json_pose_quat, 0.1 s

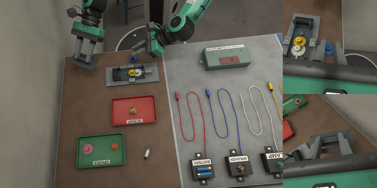R 486 -4 94, 82 14 -56, 16 -99 -1, 39. L 341 140 55, 46 -68 -57, -83 -55 -1, 20. Base. Camera 679 434 691, -28 -25 -93, -54 84 -7
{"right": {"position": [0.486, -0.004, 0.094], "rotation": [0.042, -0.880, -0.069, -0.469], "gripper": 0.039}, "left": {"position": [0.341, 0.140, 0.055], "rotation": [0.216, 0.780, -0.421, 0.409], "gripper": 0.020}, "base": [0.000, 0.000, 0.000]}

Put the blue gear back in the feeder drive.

{"right": {"gripper": 0.029}, "left": {"position": [0.346, 0.134, 0.041], "rotation": [0.215, 0.780, -0.421, 0.409], "gripper": 0.014}}
